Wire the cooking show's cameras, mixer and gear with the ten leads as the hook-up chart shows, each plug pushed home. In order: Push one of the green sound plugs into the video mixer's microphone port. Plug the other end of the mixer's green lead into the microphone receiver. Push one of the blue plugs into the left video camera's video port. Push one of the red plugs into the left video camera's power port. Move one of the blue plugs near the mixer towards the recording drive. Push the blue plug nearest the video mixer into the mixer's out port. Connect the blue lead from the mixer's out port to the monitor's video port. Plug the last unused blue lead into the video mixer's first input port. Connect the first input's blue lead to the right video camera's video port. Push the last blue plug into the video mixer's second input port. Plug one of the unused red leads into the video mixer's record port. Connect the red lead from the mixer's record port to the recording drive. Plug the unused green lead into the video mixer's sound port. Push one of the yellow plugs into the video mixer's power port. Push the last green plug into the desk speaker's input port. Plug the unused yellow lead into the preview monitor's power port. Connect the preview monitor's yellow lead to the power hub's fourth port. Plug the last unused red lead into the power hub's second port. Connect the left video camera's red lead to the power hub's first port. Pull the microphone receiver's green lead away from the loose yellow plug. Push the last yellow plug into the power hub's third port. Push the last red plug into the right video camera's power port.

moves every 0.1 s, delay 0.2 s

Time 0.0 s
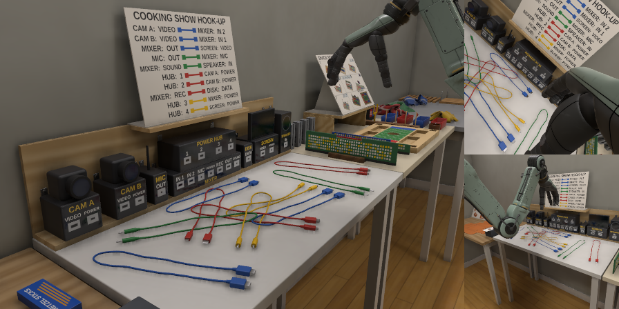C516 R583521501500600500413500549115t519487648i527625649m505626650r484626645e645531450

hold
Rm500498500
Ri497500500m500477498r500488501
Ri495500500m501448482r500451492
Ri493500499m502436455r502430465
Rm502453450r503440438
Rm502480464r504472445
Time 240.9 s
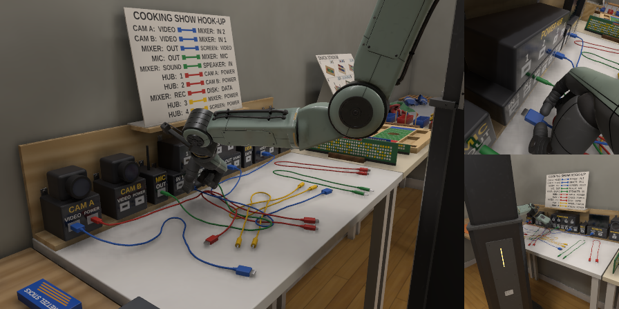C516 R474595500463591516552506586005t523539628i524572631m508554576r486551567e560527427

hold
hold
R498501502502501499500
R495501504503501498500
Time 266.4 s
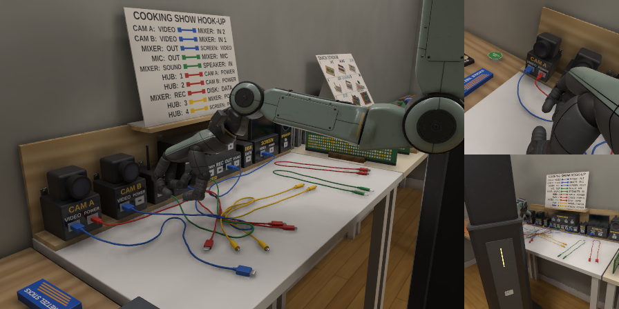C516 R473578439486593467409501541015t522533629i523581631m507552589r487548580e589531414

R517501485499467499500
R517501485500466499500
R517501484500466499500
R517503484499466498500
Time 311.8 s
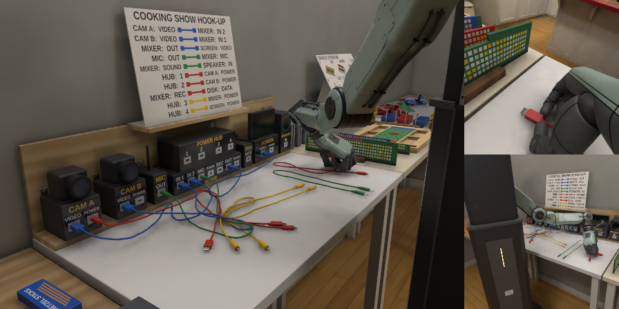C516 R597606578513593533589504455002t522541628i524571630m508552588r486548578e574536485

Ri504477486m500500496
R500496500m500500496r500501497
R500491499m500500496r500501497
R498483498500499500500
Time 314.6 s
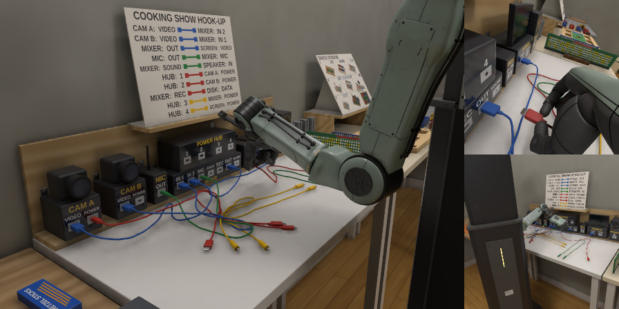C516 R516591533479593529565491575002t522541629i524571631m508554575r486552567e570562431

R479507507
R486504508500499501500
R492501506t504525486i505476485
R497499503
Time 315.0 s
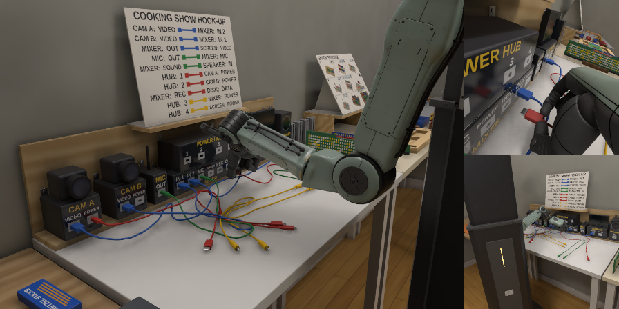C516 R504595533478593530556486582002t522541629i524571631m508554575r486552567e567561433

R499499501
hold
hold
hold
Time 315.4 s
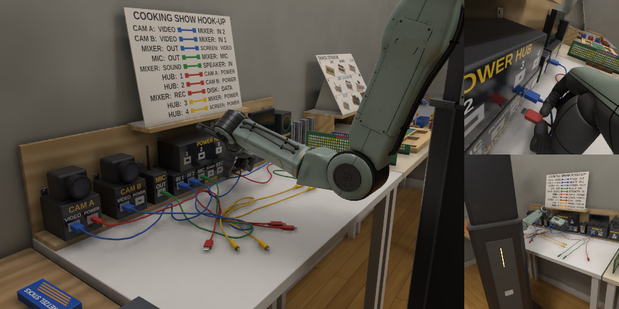C516 R502596535478593530556487582002t522542629i524571632m508554575r486552567e565560434

hold
hold
R499500501499498503500
R498499503497496506500
R499499503496496507500
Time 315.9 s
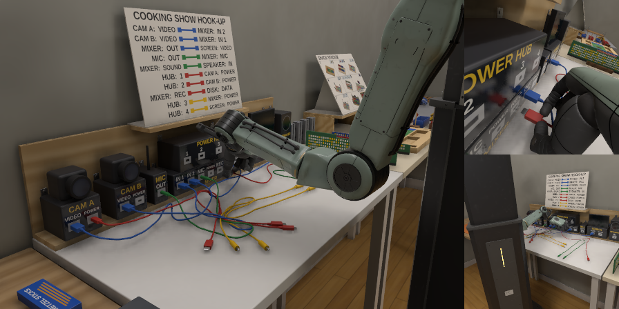C516 R501596535477593530555487582002t522542629i524571632m508554575r486552567e565560434

R498498502497496507500
R499499501498498504500
hold
hold
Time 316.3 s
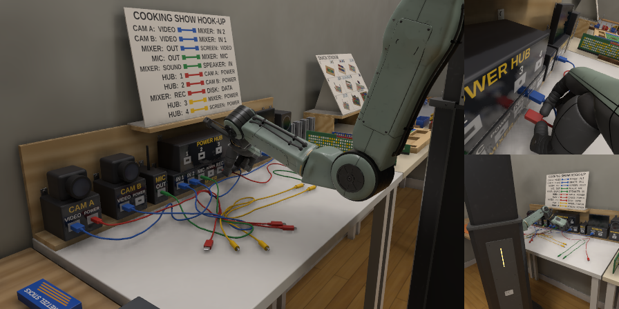C516 R500595536466591524551497586002t522542629i524571632m508554575r486552567e567561434

R499500501
R498501502
R497501503501500500500
R496500503
R496500503502500499500
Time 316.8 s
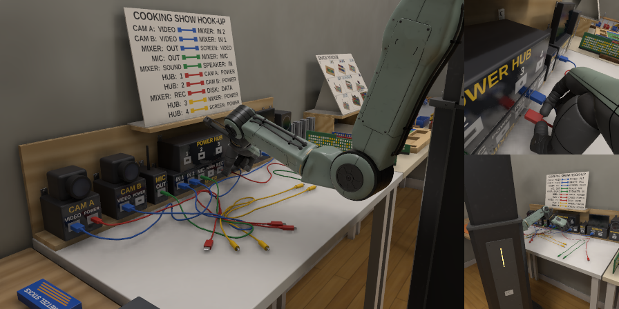C516 R500595536466591523551497586002t522542629i524571632m508554575r486552567e567560435

R496499502503500498500
R496499502
hold
hold
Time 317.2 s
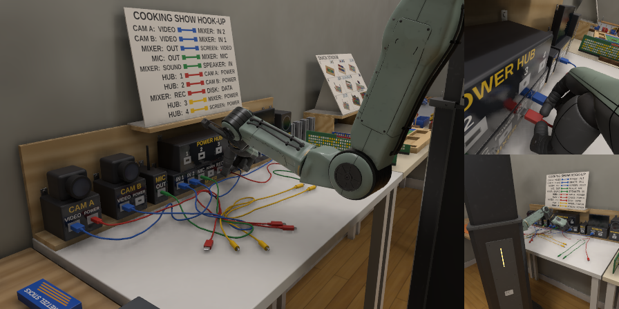C516 R499596537468591526552494585002t522542629i524571632m508554575r486552567e566560435

R496500503
R495500503
R493500504
R491500506
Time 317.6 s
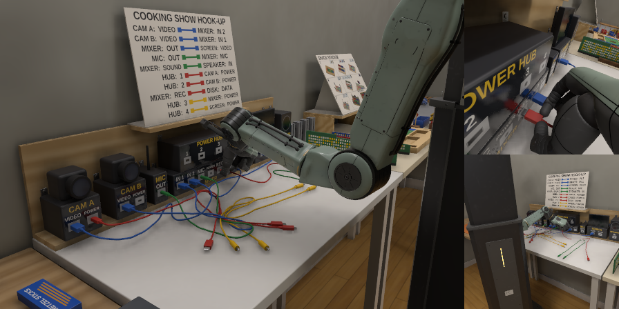C516 R499595537468591527552493585002t522542629i524571632m508554575r486552567e566560435

R490499506
R489499506
hold
hold
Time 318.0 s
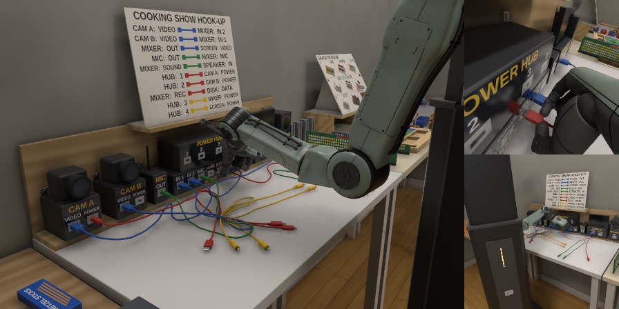C516 R498595538468591526552493585002t520542629i524571632m508554575r486552567e565560436

R491500506
hold
hold
R491500505
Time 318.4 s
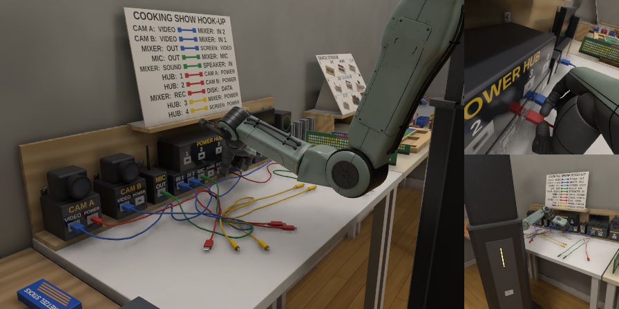C516 R498595538468591526552494585002t519542629i524572632m508554575r486552567e564560436

R490500506
hold
R490500506
hold
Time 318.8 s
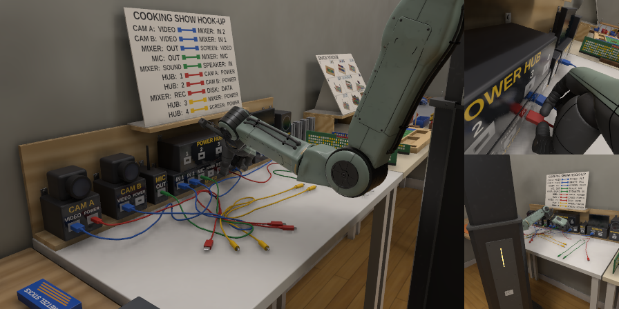C516 R497595539468591526552494585002t519542629i524572632m508554575r486552567e564560437

hold
R493500504t503513494i503486493
R494500503t499500500i500499500
R496500502t500499500i500501500
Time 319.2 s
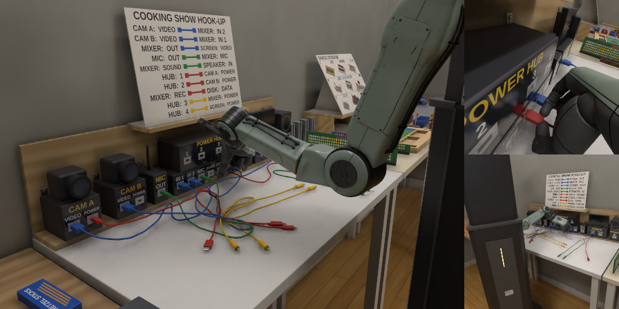C516 R497595539468591526552494585002t519542629i524571632m508554575r486552567e564559437

R498500501
R500500500t501499500i500501500
R501497499t501499500i500501500
R503492498t501495500i499504500
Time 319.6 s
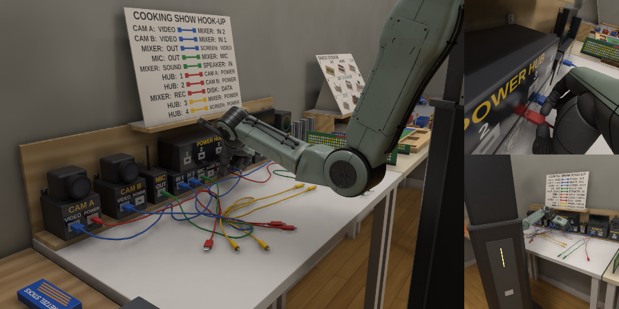C516 R496595539468591526551494586004t518540629i524573632m508554575r486552567e564560437

R507488495
R517486492499502500500t502498500i500503499m500499506r500498505
R527485491498505501500i500500499m500499507r500499506
R537489497497512502500t502501500i500499499m500500507r500499506
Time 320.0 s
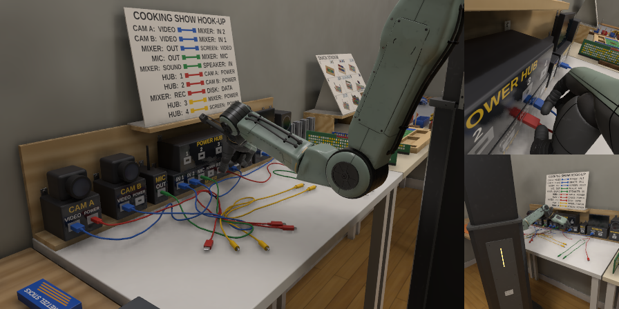C516 R499591537468591526552494585010t519536629i523577632m508554575r486552567e565560436

R546495505496519503500i500499499m500500507r500499506
R550500510496524503500m500500506r500499506
R551502512498527501500m500500503r500498505
R551502512500528500500m500500502
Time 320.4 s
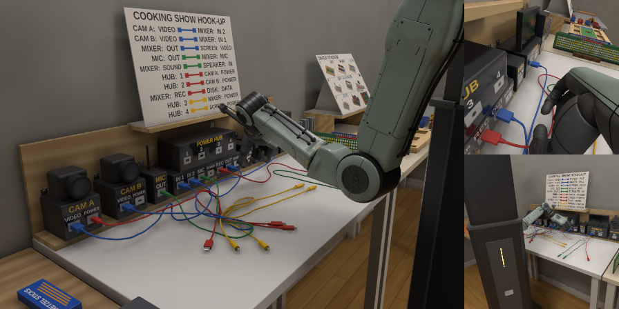C516 R517587537470591529569500572009t521537629i523576631m508553585r486550576e570561433

R551503512500528499500m500500502
R551503513500528499500
R551504514501528499500
R551504514501528498500m500500501
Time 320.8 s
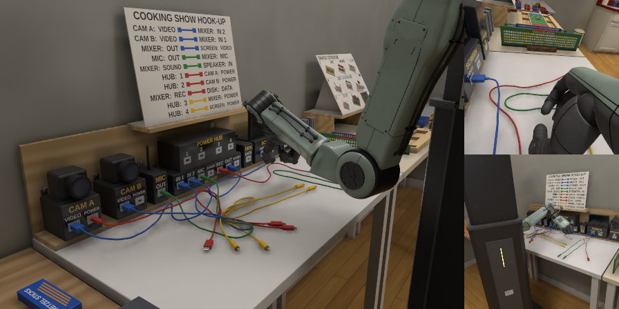C516 R540588543483591538592502538009t522537629i523576631m508553588r486548579e571561437

R551504513500528498500
R551504513500528499500
R551505513501528498500
R551505513500528498500
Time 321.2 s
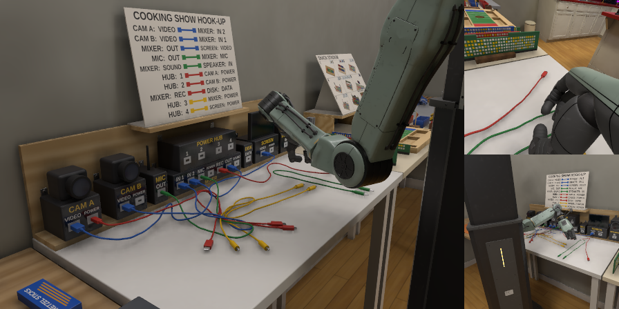C516 R563590549501591542600501497009t522537629i523576631m508553589r486548579e570559445

R551505513500528498500
R550505513500527498500
R549506512500526499500
R544509510500524499500
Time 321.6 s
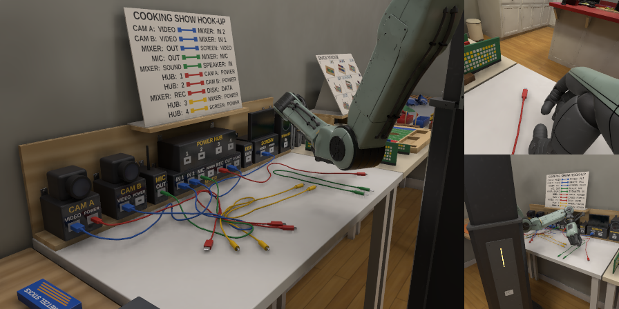C516 R587593554520590538590499456009t522537629i523576631m508553589r486548579e571554459

R537512508500521499500
R527511505500516500500
R518507503500511500500
R509503501
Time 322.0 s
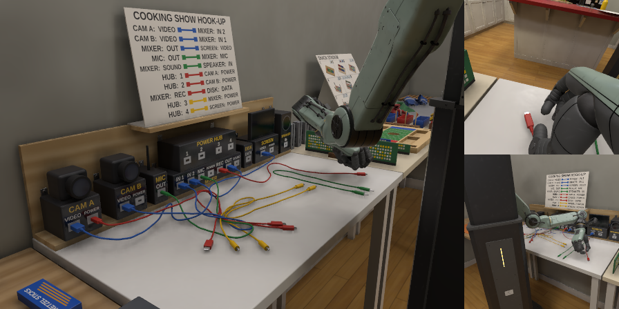C516 R606597558533590529569498428009t522537629i523576631m508553589r486548579e575545474

R502501500500501500500
hold
hold
hold
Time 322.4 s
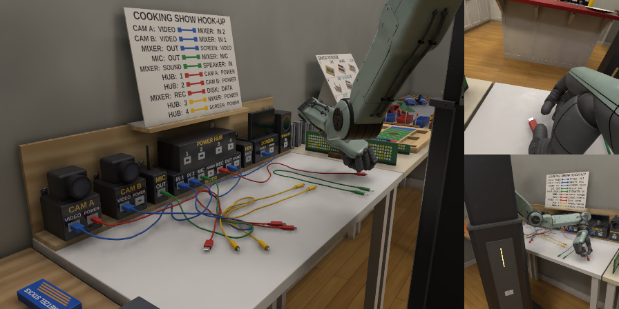C516 R609599558535590527564498423009t522537629i523576631m508553589r486548579e577542479

hold
R501502500t501496500i500504500
R503505502500501500500t500493500i499507500
R504508504500502500500t500493500
R504510504500502501500
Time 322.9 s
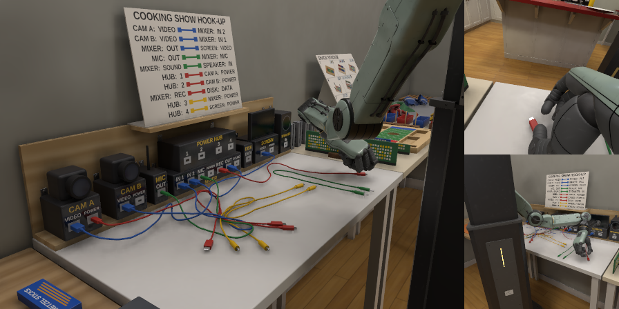C516 R610600558535590527564498423011t522535629i523578631m508553590r486548579e577542479

R503510502
R502508501
R501507500
R500505499
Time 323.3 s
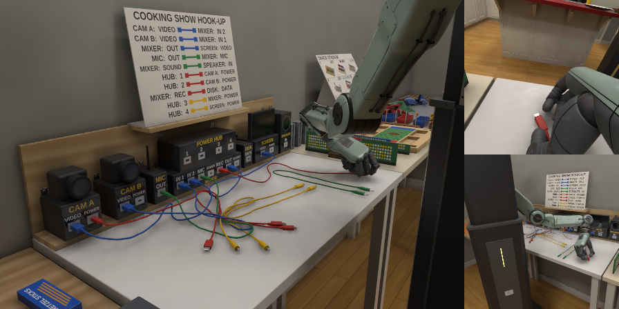C516 R611604560535590526562498422019t522530629i523583631m508553590r486548579e578539483

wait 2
R500500500
hold
Rt500502500i500498500
Rt501505500i501495500
Ri501495500
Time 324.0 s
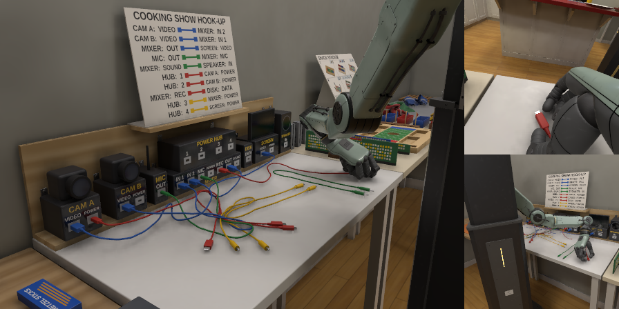C516 R611606560535590526562499422019t522530629i523583631m508553590r486548579e578539483

Rt500503500i501495500
Rt500502500i501495500
Ri500495500
Rt500502500i500495500
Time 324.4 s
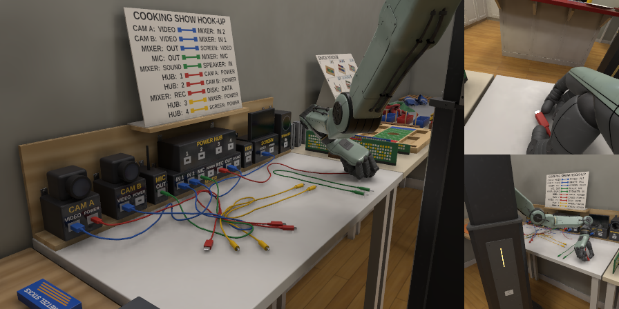C516 R611606560535590526562499422012t523534629i524577631m508553590r486548579e578539483

Rt500503500i500495500
Rt500504500i501495500
Ri501494500
Rt500499499i500499499
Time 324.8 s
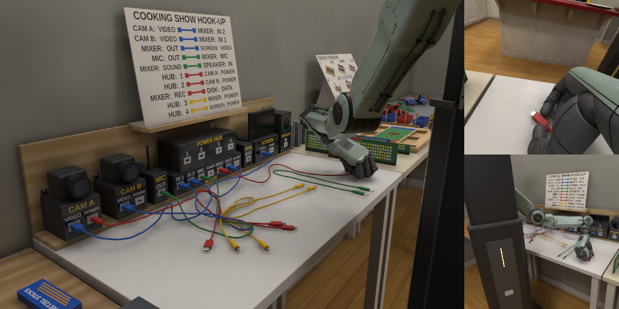C516 R611606560535590526562498422006t522537629i524571631m508553590r486548579e578539483

Rt501507496i502492495m500500498r500501498
Rt502517491i503485490m500499496r500500496
Rt503523488i504480487
Ri503482488m500500496r500500497
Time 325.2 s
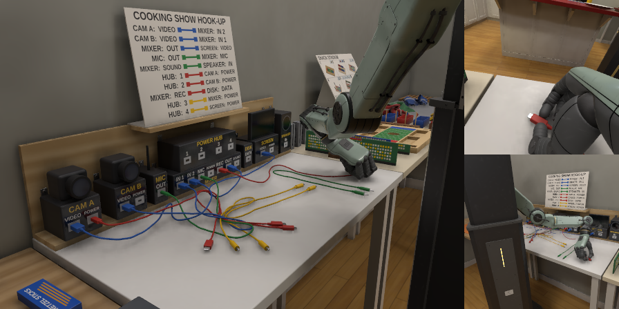C516 R611606560535590526562498422002t523539628i525567629m508553589r486549578e578539483

Rt503523487i503479487m500500496r500500497
Rt504524487m500500496r500500497
Rm500500496r500501497
Rm500500496r500501497
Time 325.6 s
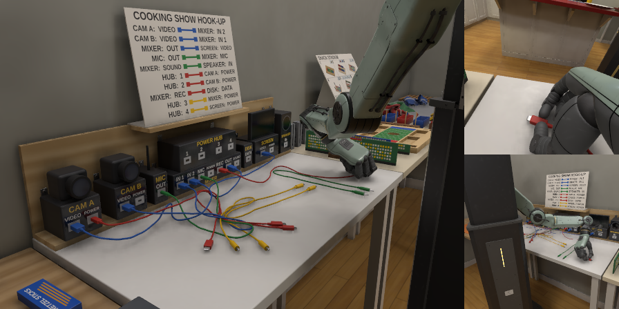C516 R611605560535590526562499422000t522540628i525567630m508552583r486548574e578538483

hold
Rt504524486m500500497r500501497
hold
Rm500501498r500501498
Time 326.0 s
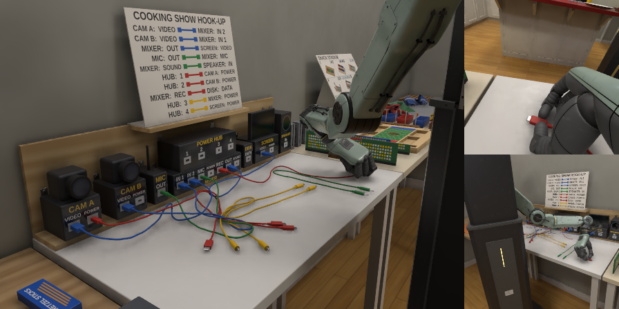C516 R611605560535590526562499422000t522540629i525567631m508552579r486549571e578539483

R500499500
R499497502500498500500m500501499r500502499
R495496506500493501500
R491496510499488502500
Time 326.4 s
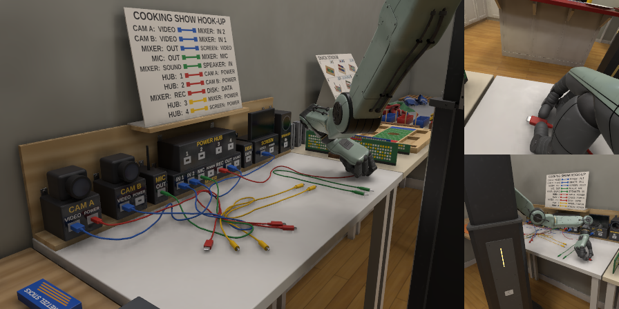C516 R611605560535590526562499422000t521541629i525567631m508553576r486551568e578539483

R488497513499484502500
R487499515499482503500
R487500516499482503500
R487500516499482502500
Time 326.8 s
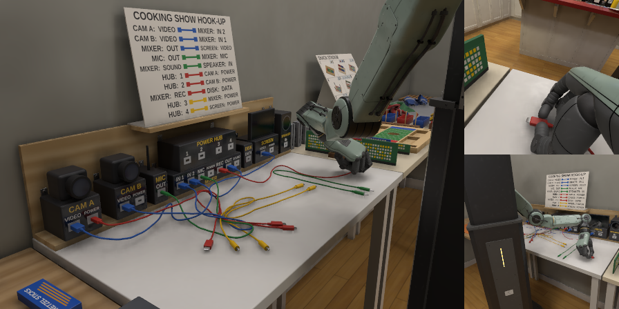C516 R606604565526592531577500436000t521541629i525567631m508554576r486552568e577541480

R487500515499482502500
R488500514498482503500
R489500513498484502500
R491502512499487501500
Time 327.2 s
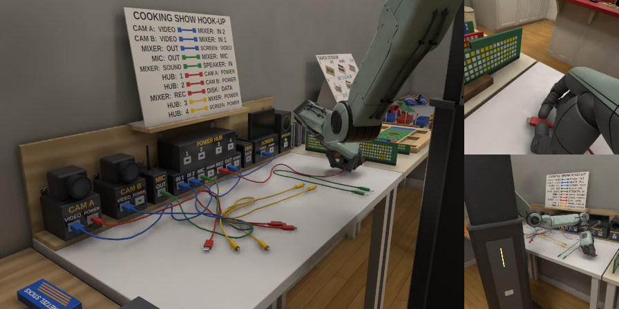C516 R600604572513593534591501459000t521541629i525567631m508554576r486552568e576543477

R494503507500492501500t506524486
R498504502
R499503500
R500502500500499500500
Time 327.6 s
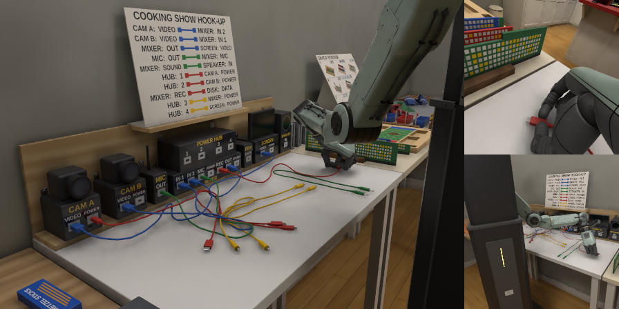C516 R597605576506594533597502475000t521541629i525567631m508554576r486552568e576544477

R500501500
hold
hold
Rt505518490i503483490
Rt502507497i501494497
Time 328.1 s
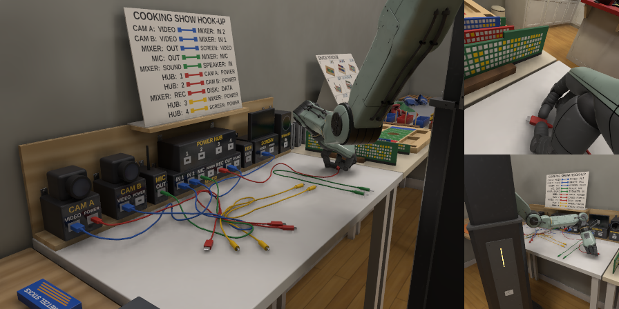C516 R596605576506594534597502476000t522541629i525567631m508554576r486552568e576544476

Rt500499500i501500500
Ri501501500
hold
Rt500499500i500502500
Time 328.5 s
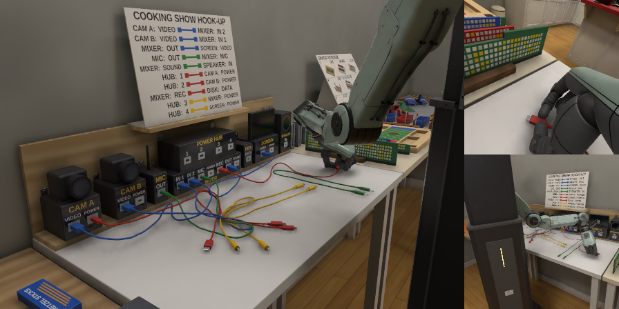C516 R596605576506594534597503476001t522540629i526567631m508554576r486552568e576544476

Rt500496500i500504500
Ri499504500
Rm500500501r500500501
Rt500501500i499502500m500499506r500498505
R500500500500501501500t500503500m500500507r500499506
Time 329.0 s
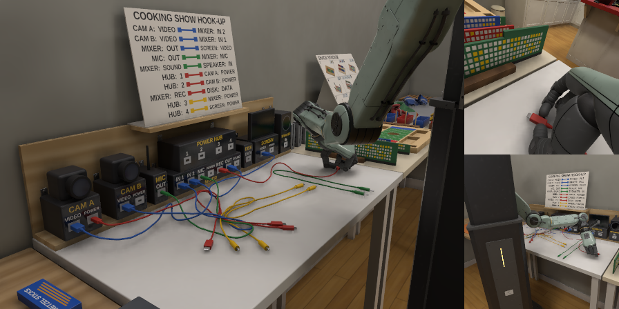C516 R596606576506594533597503476007t522537629i526571631m508554576r486552568e576544476

R499500498500504501500i499501500m500500507r500499506
R498500495501507500500t500503500m500500507r500499506
R497501494501508500500m500499506r500498505
R497501495500508501500m500500503r500498504
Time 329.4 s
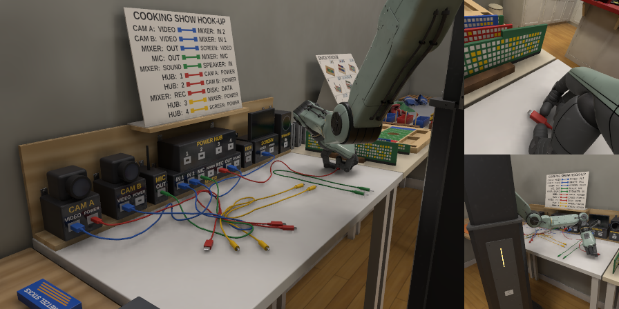C516 R596606576506594533596503473006t522538629i524573631m508553583r486551574e576543477

R499500497m500500502
hold
hold
R500500500500501500500
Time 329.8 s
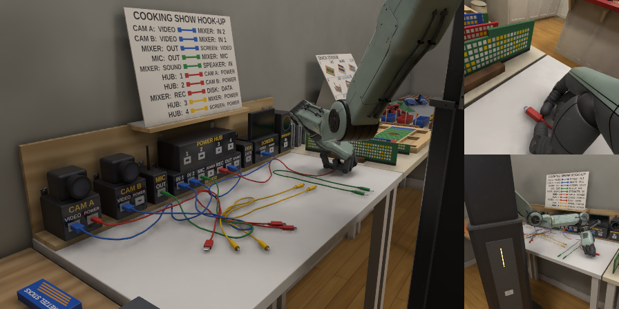C516 R595606574509594534593504464004t522540629i524573631m508553588r486548579e575542478

hold
hold
hold
hold
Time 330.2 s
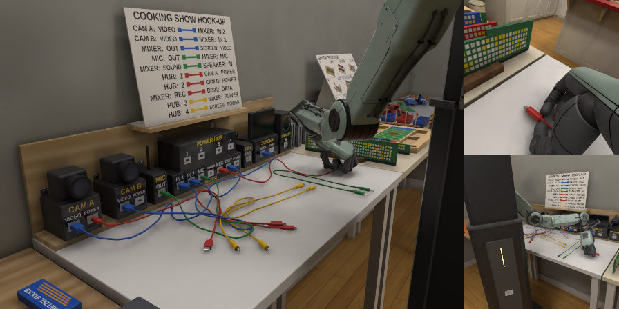C516 R596606574509594533593504463004t522540629i524573631m508552589r486548579e575542478

R498500503499504498500
R497500505498508496500
R497500505498511497500
R499500503499512498500
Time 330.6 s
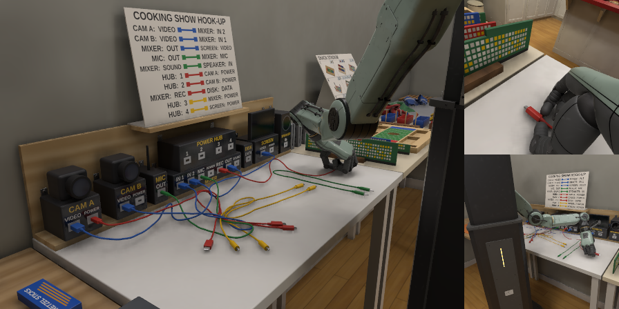C516 R595606574511594533592503460004t522540629i524573631m508552589r486548579e574540481

R500500501499512499500t501499500
R500499500499508500500
hold
hold
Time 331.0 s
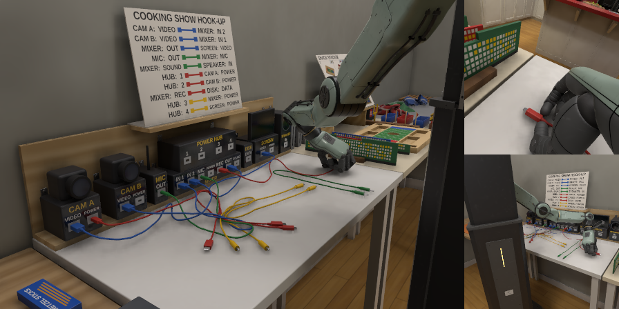C516 R595606576520594528583499445003t522541628i524573631m508552589r486548579e571528493

hold
hold
hold
R500500500
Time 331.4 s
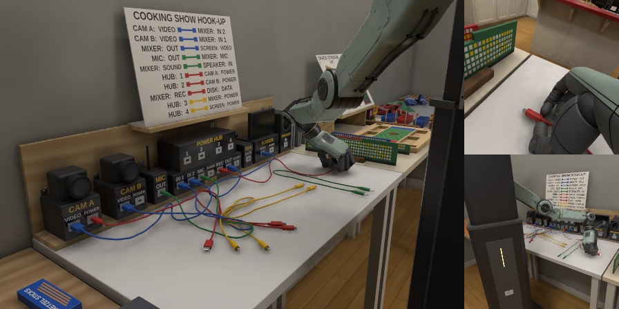C516 R595606576521594527582499443004t523540629i524573631m508552589r486548579e571525495

hold
hold
R501500499t500499500i500501500
R502500498t499495500i499505500
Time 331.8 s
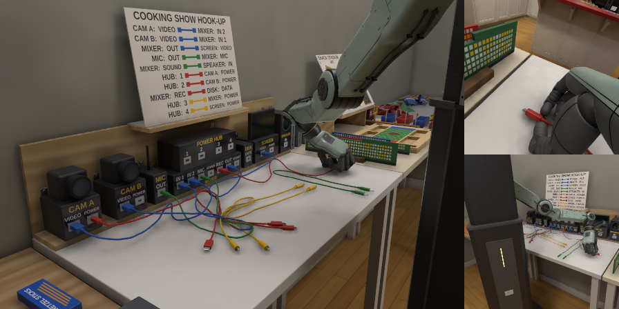C516 R595606576520594527582499443004t523540629i524573631m508552589r486548579e571525495

R502500498t499493501i499507500
R501499499t500494500
R500497500
R500495500
